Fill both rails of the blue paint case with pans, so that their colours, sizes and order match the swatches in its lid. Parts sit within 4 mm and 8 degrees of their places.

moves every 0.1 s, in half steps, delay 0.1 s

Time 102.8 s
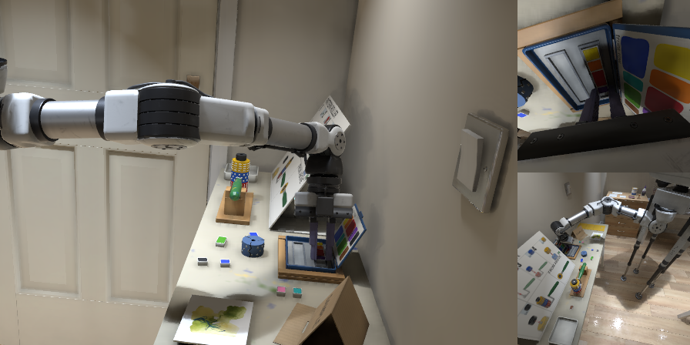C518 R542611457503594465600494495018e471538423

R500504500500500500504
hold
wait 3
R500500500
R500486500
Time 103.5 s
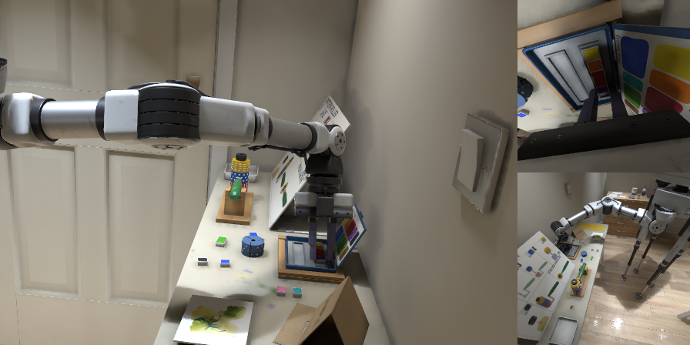C518 R542611457503594465600494495022e471538423

R494470500
R460460498
R425464498500498500510
R402478497501492502500
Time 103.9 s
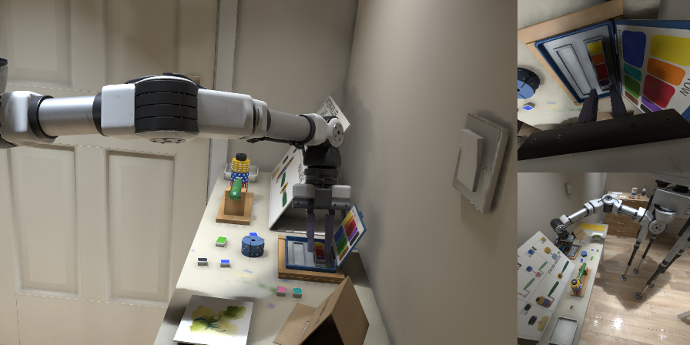C518 R538606457503594465600494495022e470534420

R394490498501488504500e468472434
R390498499502486506500
R390500499502486506500
R390502499501486504500
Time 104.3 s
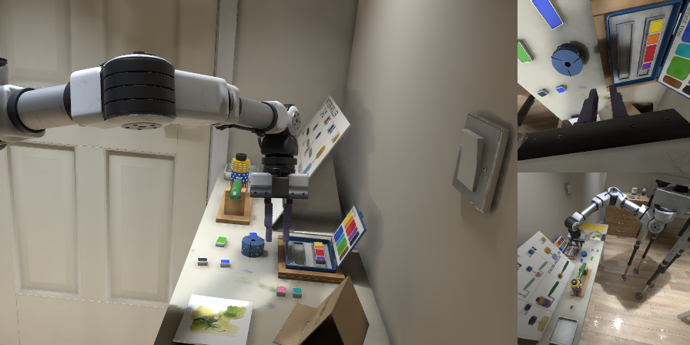C518 R516603457505594466600496503022e463526406

R391504496502484506500
R397510495502486506500e472494458
R407516494502488506500e482526455
R438522492501490504500e491538465
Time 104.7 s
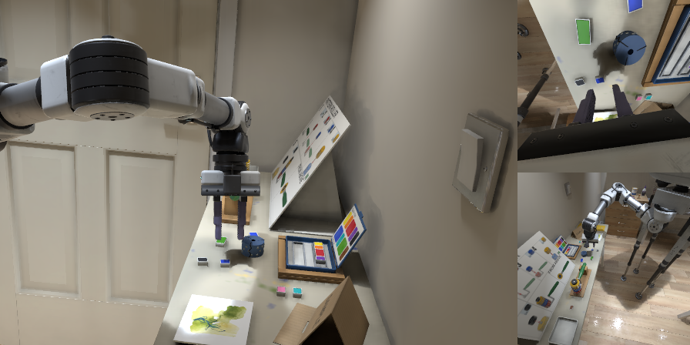C518 R493604457506595468599498514032e456523396

R469522492
R489514497
R496506499
hold
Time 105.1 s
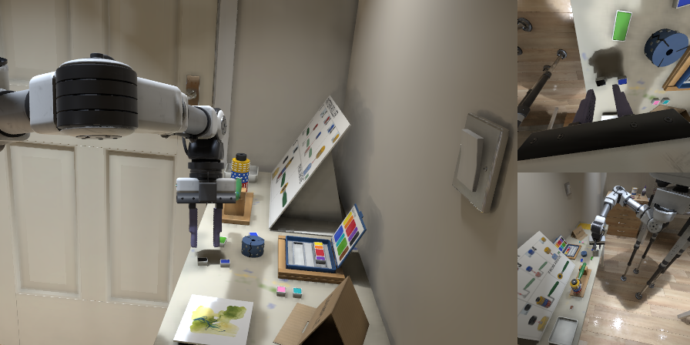C518 R484608456506595469598500518032e455528392

hold
hold
R498510499
R495522497500500500496
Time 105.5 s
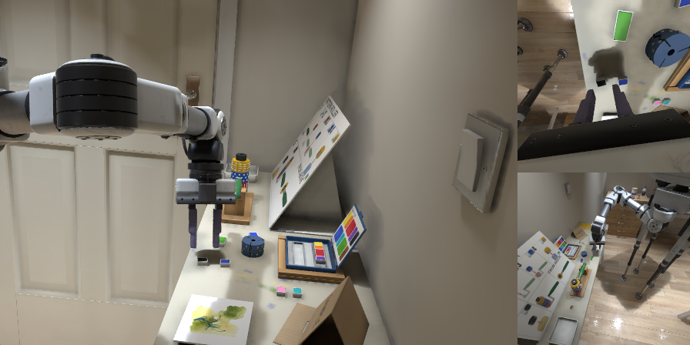C518 R484608455506595469598500518032e455528392

R497526495
R498522494
R498516494
R501510496
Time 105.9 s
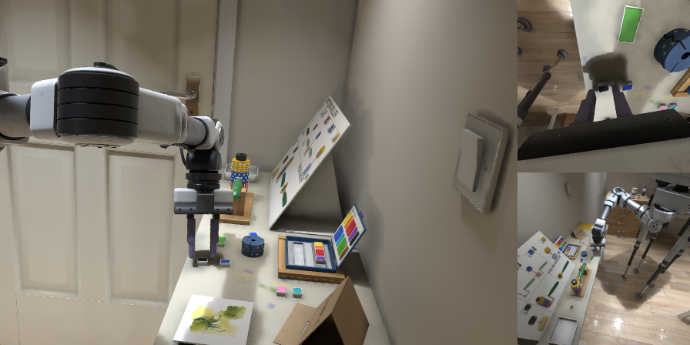C518 R483613454506595469598500518028e455530391

R501506498
hold
hold
R500500500500500500472
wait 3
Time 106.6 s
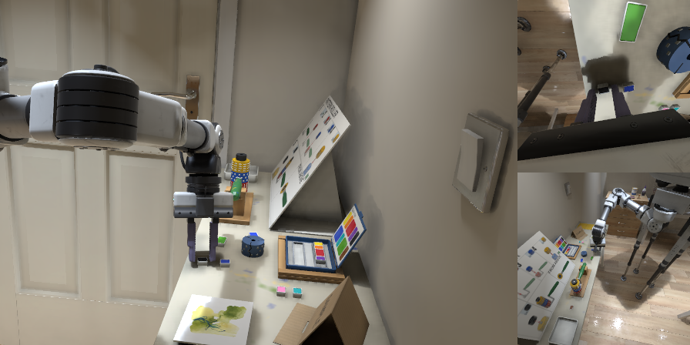C518 R484614454506595469598500518028e455531391

hold
hold
hold
hold
R500482500502502499500
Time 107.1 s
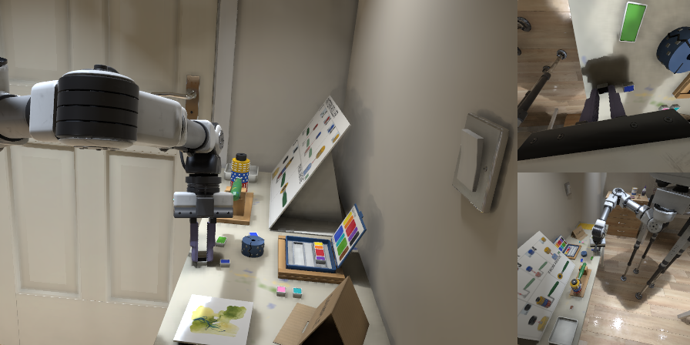C518 R484614454506595469598500518018e455531391

R508464500
R539456500499506498500
R572458499499510496500
R596474501499512496500
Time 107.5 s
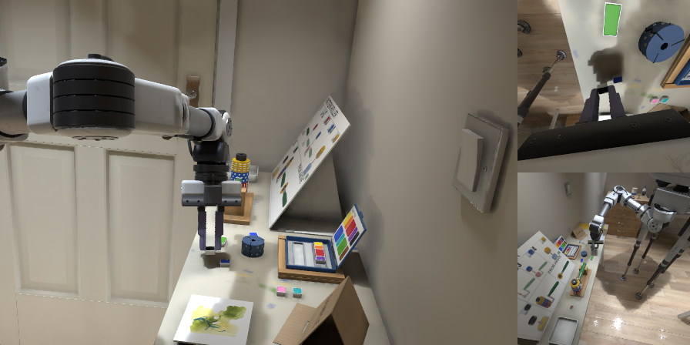C518 R489607454506595469599499515018e454528391

R606488500500510494500
R610498499500510494500
R610500499500512494500
R610502499500512492500
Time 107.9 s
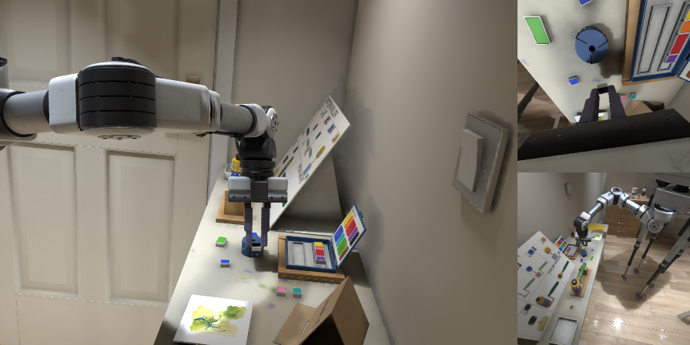C518 R512604453506595469600496506018e459529398

R609502497500510492500
R605506498500510494500
R593510500500510494500
R566514501498506494500
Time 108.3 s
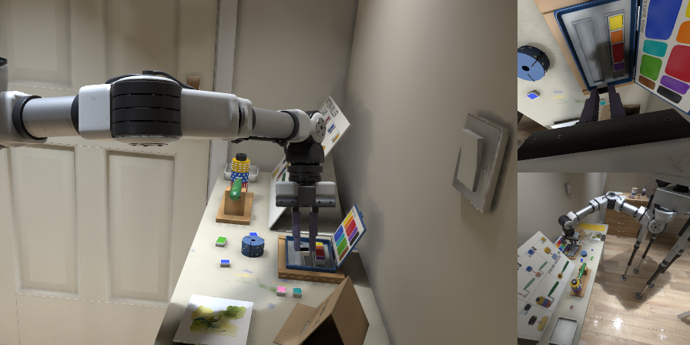C518 R535605453507595468600492497018e466533409

R537516500499502496500
R516512500
hold
hold
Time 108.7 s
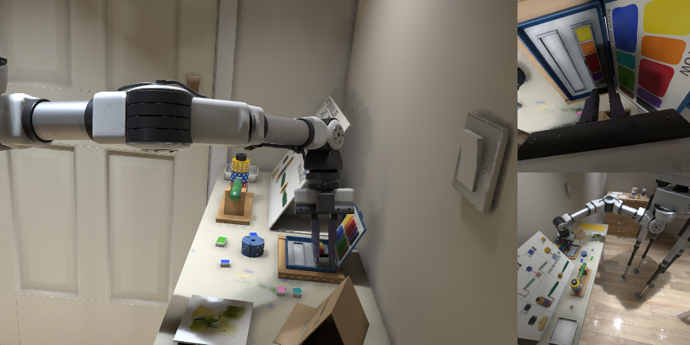C518 R542608453508594467599490495018e469537415

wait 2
R498508501500502500500
R499514502
R499514502
R499508502
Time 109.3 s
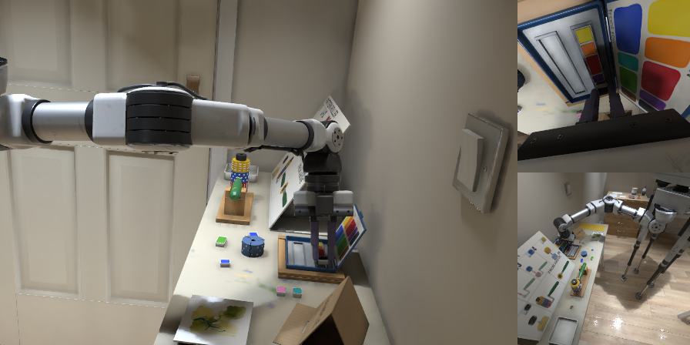C518 R542609453508594467599490495018e469538416

R499504502
R499506502
R496506501
R496504501
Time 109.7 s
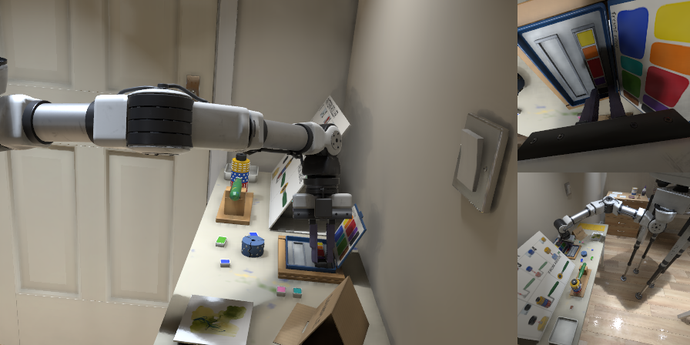C518 R542610453508594467599489495018e469538416

R498506501501500504500
R500504500500500508500
R500504500500500508500
R500504500
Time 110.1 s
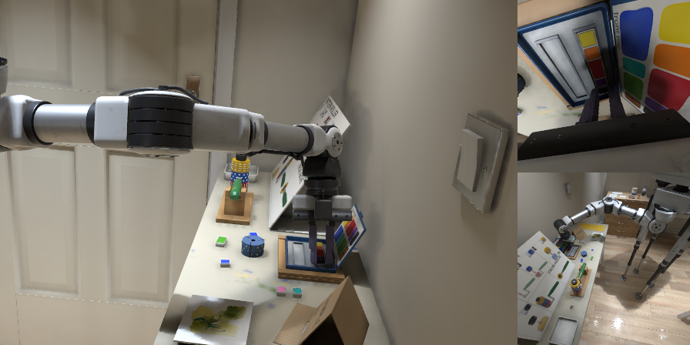C518 R541611453506594467600492495018e470539417

R499504498501500502500
hold
hold
R500504500500500500514
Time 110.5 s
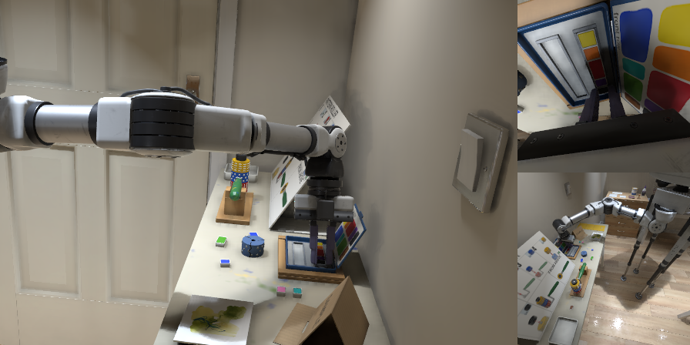C518 R541611453504595468600494495018e470540417

R500504500500500500505
hold
hold
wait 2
R499494498
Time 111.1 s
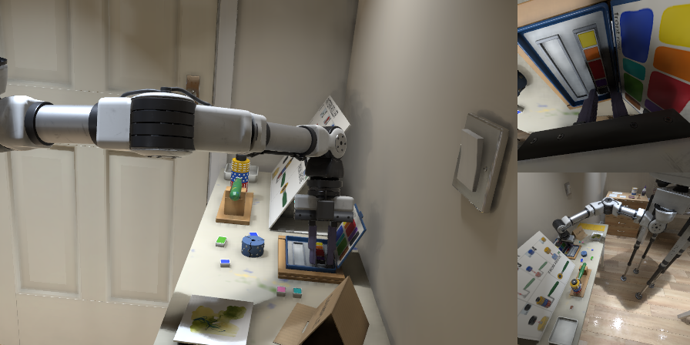C518 R541612453504595468600494495023e470540417

R499478498
R484462502504496493500
R453458511507490481500
R429470515514488475509e455466409
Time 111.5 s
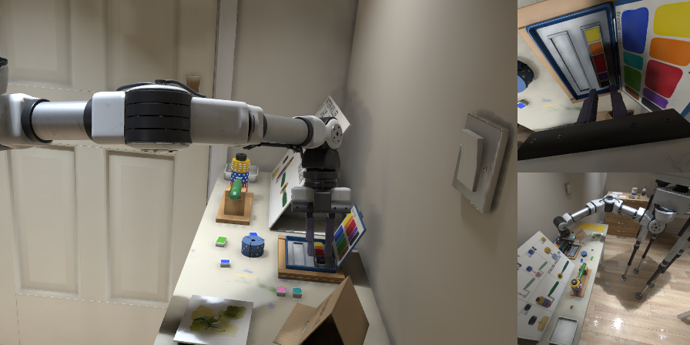C518 R539606454508595470599490497023e469537415

R420486518521486478500
R419496522528486482500
R419500530532484487500
R423500537533484493500
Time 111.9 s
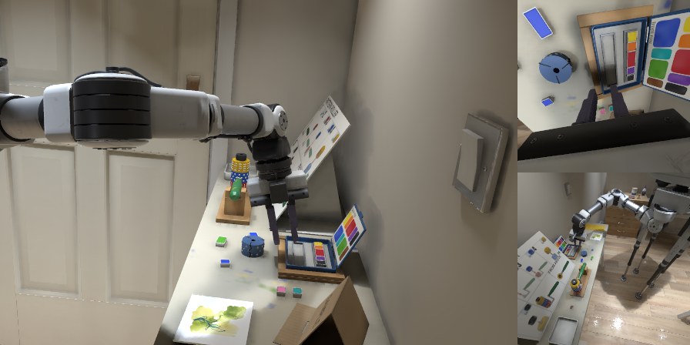C518 R522603459526596487597474504031e458532395

R429500544534486501500
R435502551533486508500
R438502556533486514500
R452500561530486519500
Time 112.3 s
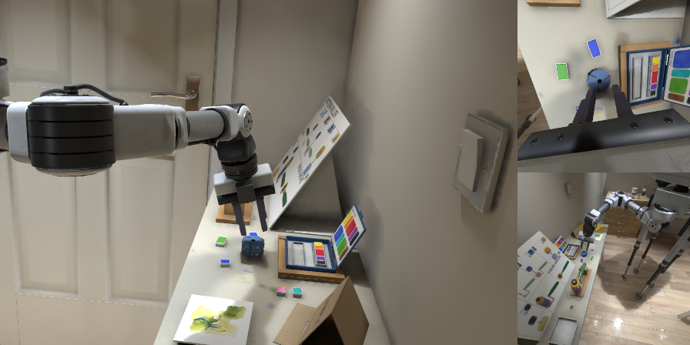C518 R506603469525596514596474508032e450537383

R474500565525484524500
R507504558518484528500
R542512540512486528500
R550518526506488523500
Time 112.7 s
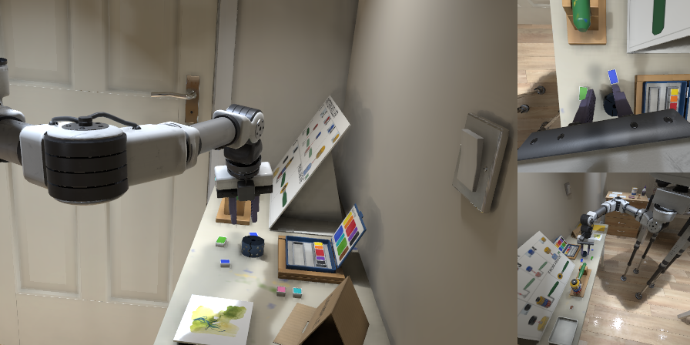C518 R504604481504595531598490516032e453545385

R531522516502492516500
R511520509502496508500
hold
R500502500500500500500
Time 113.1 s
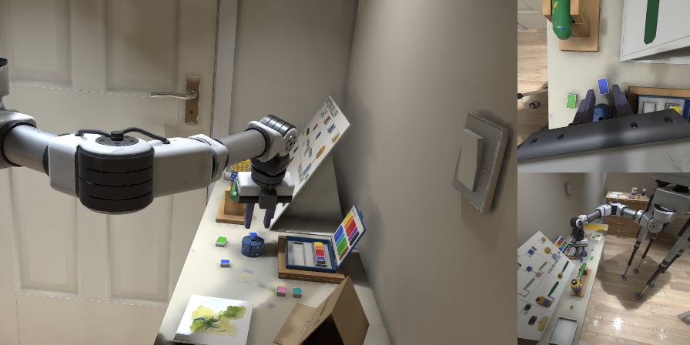C518 R510608485493594534598500521032e460551393

hold
hold
hold
R499512504
R496522509500502500496
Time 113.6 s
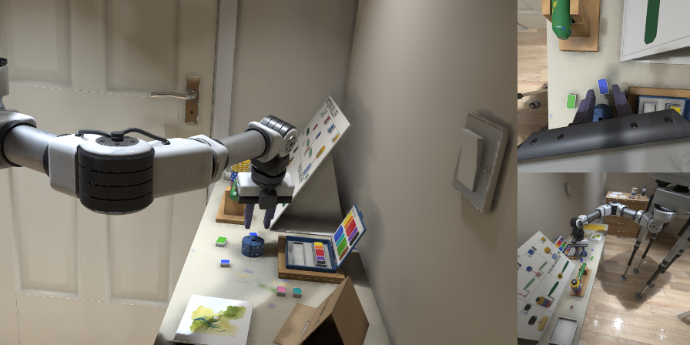C518 R510608485493594533598500521032e460551393

R496526509
R496524509
R498518507
R499512504
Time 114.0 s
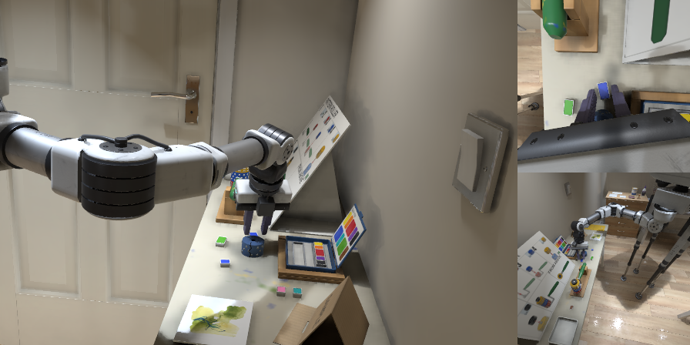C518 R509613486493594534598500520028e460554394

R501506502
hold
hold
R500500500500502500472
hold
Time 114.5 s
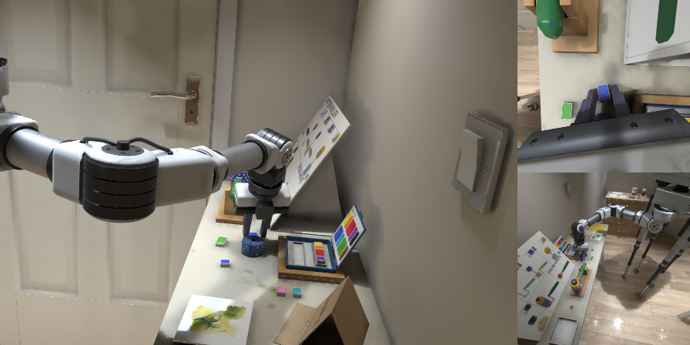C518 R509615487493594534598500520028e461554395

R500500500500500500500
hold
hold
hold
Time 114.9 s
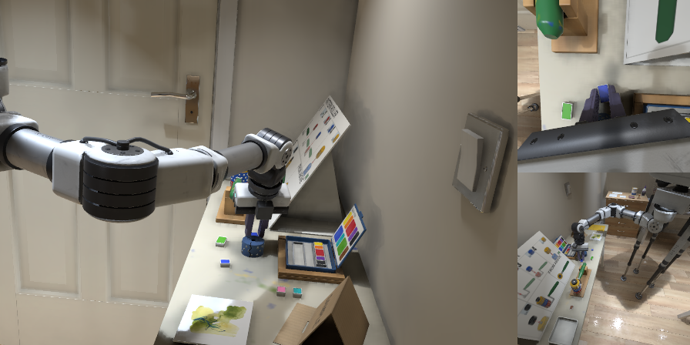C518 R509615487493594534598500520018e460554395

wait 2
R500486500
R503472497500502500500
R522458488501510496500
R543452476500516494500
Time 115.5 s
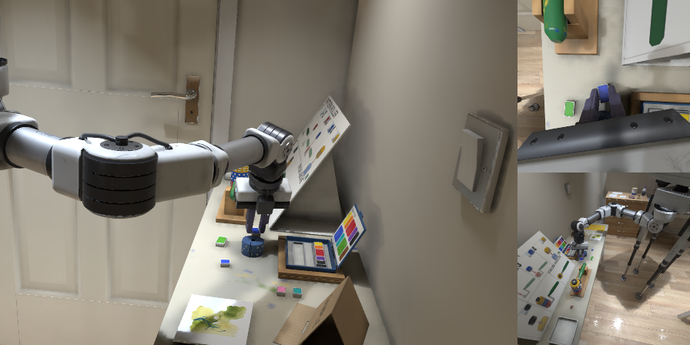C518 R510611487494594534598499518018e460553394

R565464464500520492500
R577486456500522492500
R577502456500522492500
R567508463500518492500
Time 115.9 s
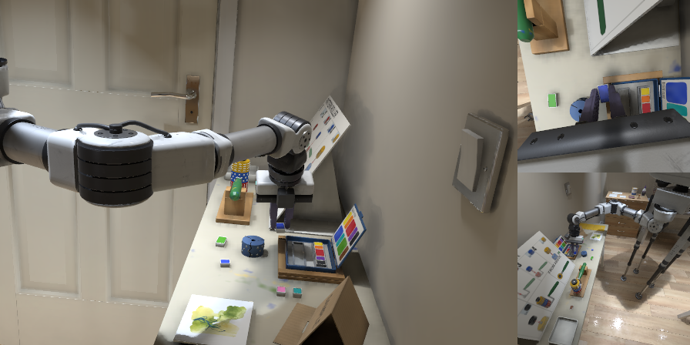C518 R524605478505594534600494503018e460549393

R545512475500512492500
R524516487499508496500
R509510494
hold
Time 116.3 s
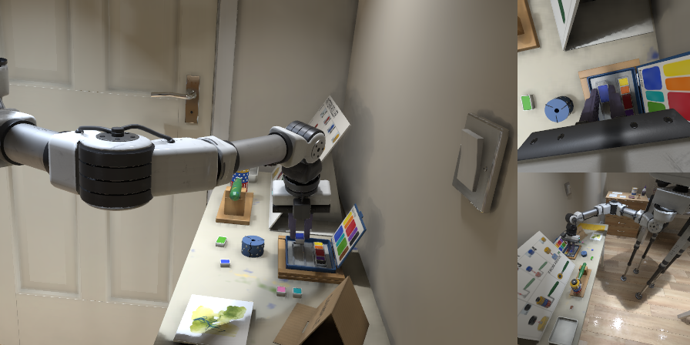C518 R532608474511594533599490495018e460550394

R500500500
hold
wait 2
R500510500
R501518502
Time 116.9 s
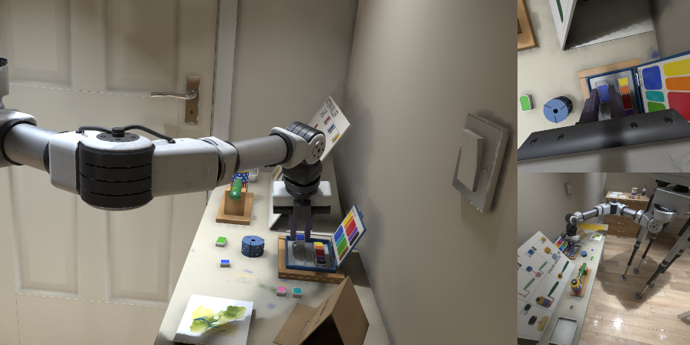C518 R532608474511594533599490494018e460550394

R501516502
R499510502
R496506501
R494504502
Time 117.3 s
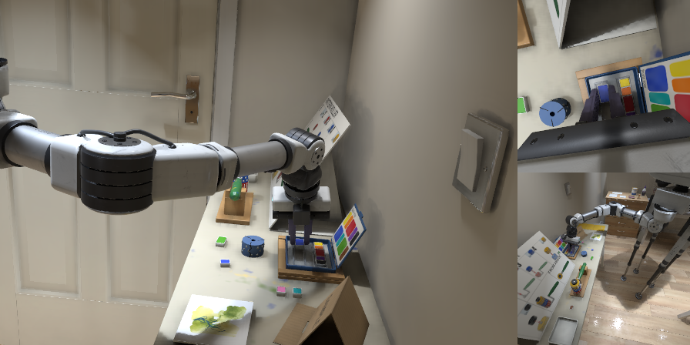C518 R532611474511594533599490495018e460552394

R497506503501500504500
R501506504500500508500
R503504503501500512500
R503504503501500512500
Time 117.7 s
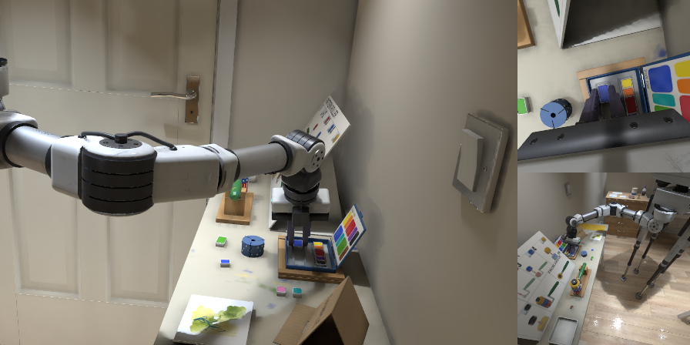C518 R532612474509594533600493494018e461552395

hold
hold
hold
R502502501498500501514
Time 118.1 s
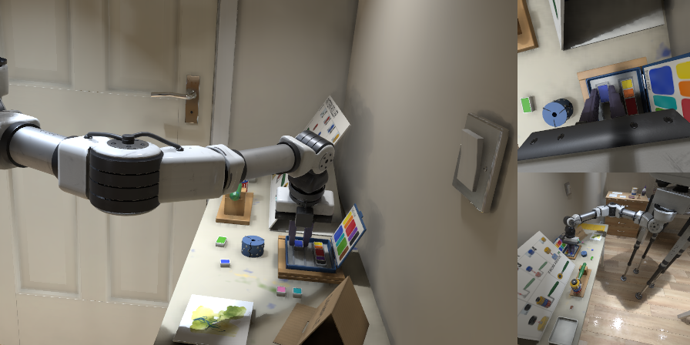C518 R532612475503594534600499494018e462553397

R502502501498500501505
hold
hold
hold
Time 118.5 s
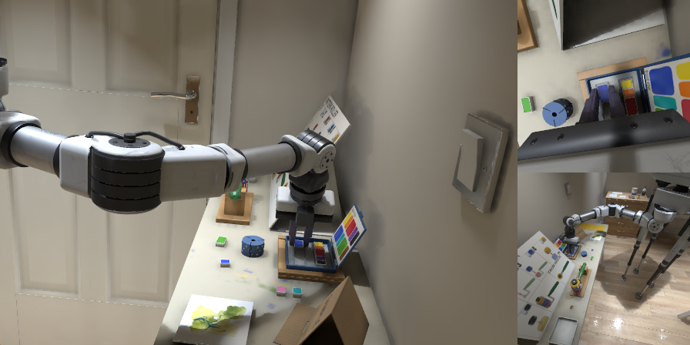C518 R532612475503594533600499495022e462553398

R500502500
R500492500
R500478500500502500500
R497464488500516500500
R495462466500542500500
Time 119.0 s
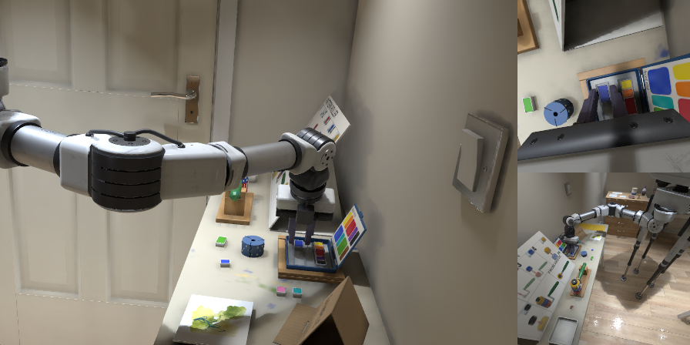C518 R532610475503594533600499494023e462552397

R494470446500560500509
R492484438500566500500
R491492434501566502500
R491498434501568502500e459478455
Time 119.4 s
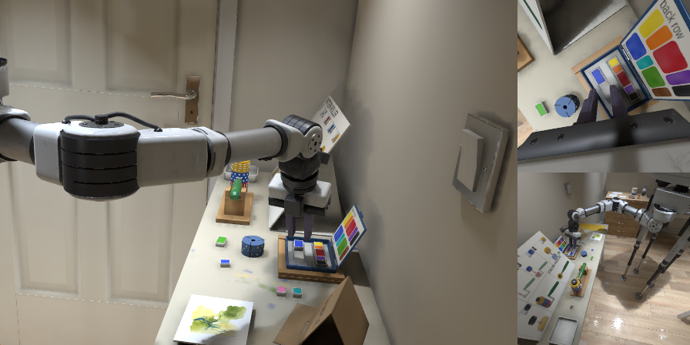C518 R531604465516594529590499456023e455545388

R491500434500568500500e463480462
R491500434500568500500
R490502432502568499500
R491504434502568499500
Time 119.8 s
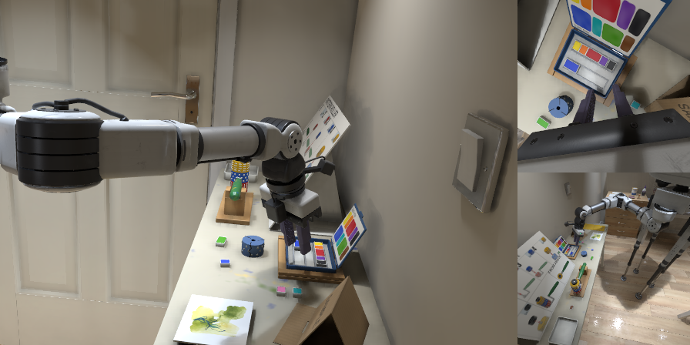C518 R529603450528594518557499418032e447540379

R493508438502566499500
R496514441502562499500
R500518454499550498500
R505520472499534498500
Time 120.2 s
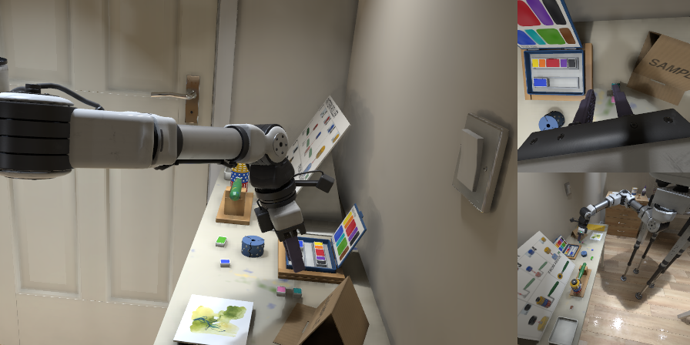C518 R527605436534594504511500401032e441535375

R505516488500518500500
hold
R500502500500502500500
hold
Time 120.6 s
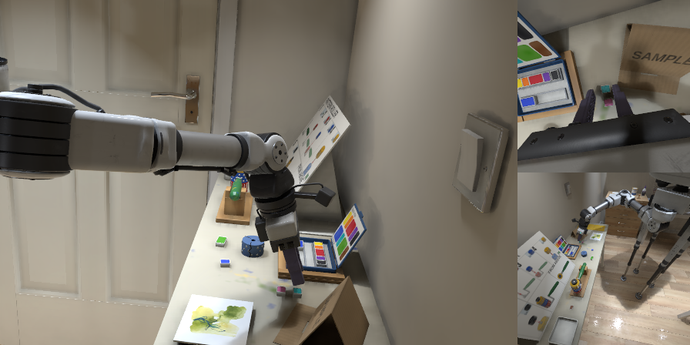C518 R528608433535594498495500400032e442536375

hold
hold
R499510498
R501522498500502500496
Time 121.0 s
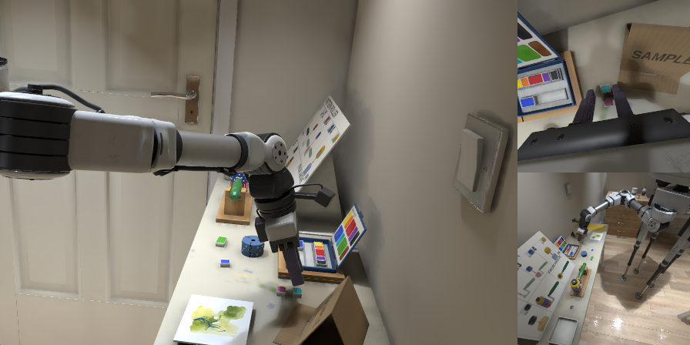C518 R528608433535594498494500400032e442536375

R503528497
R506524498500502500500
R504516499
R502512499
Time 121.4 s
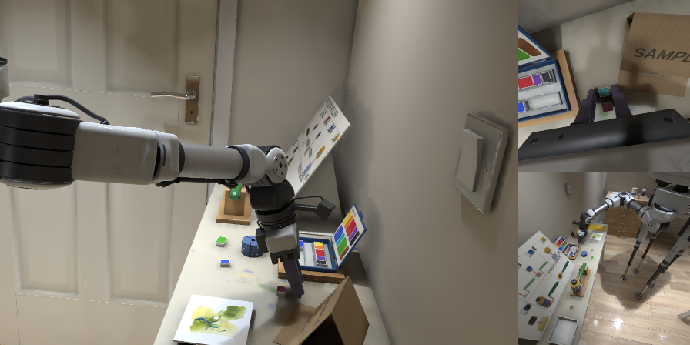C518 R528614432535594498493500400028e442538375

R502506499
hold
hold
R500500500500500500472
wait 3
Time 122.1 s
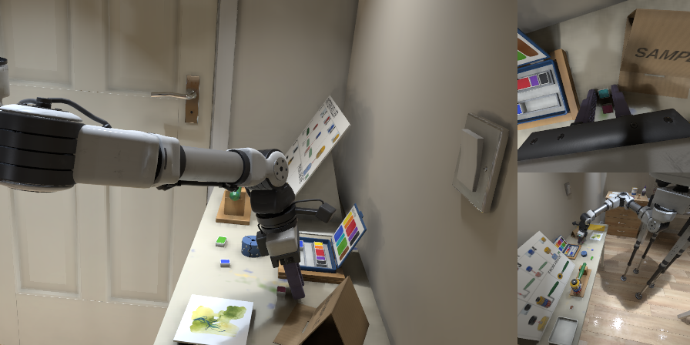C518 R529615432535594498493500400028e443539375

hold
hold
hold
hold
R500484500500496500500
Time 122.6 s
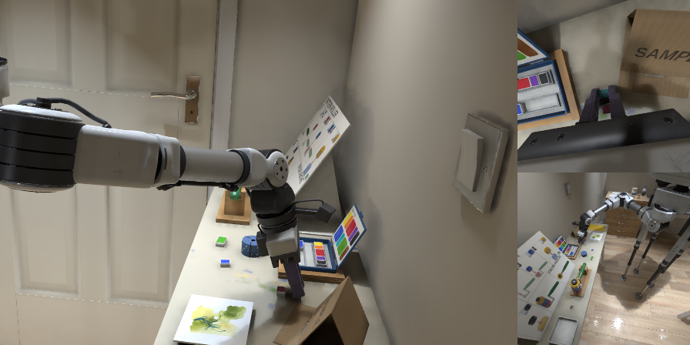C518 R529615432535594498493500400018e443539375

R501468504500488500500
R500462516498468501500
R502462531496446499500
R504472545496436499500
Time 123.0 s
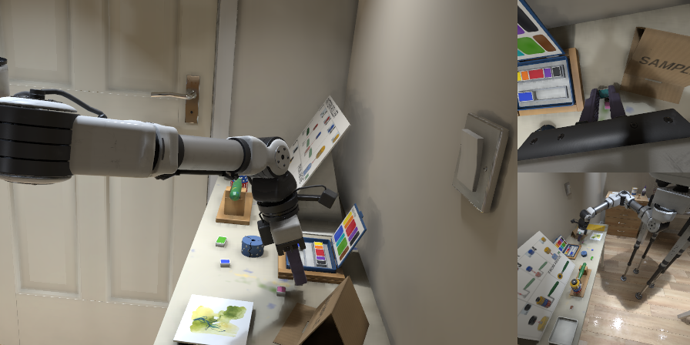C518 R529608435535594503510499401018e442537375

R506482552496434499500
R507490556497432497500
R505494559497432497500
R505498557497432497500
